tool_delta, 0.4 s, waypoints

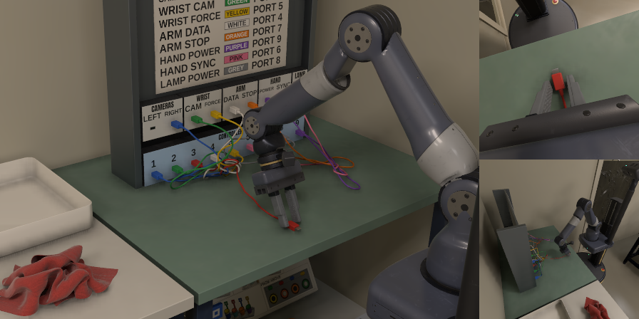R 129 775 1429, 29 89 -34, -76 0 -65, 28. Base. Camera 795, 1 40 91, 100 -2 0

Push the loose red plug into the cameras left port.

R500499502500500500472
